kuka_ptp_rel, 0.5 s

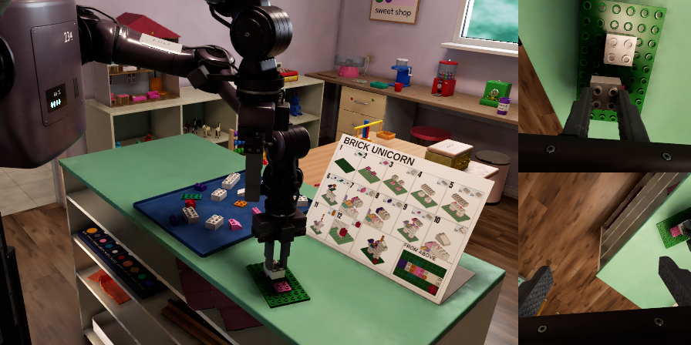R joints 132 30 -122 100 -76 34 154, 489 -154 377, 0 0 -100, 0 100 0, 110. L joints 78 15 -105 64 -69 -3 75, 539 84 68, -1 0 -100, 91 42 0, 24. Torso joints 874. Base. Camera 509 -782 644, -2 92 -38, 100 4 5

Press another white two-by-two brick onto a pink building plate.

L: PTP_REL {A1 -1.28, A2 -5.11, A3 -1.22, A4 -8.60, A5 1.32, A6 2.04, A7 -4.16}
L: GRIP(0.2)
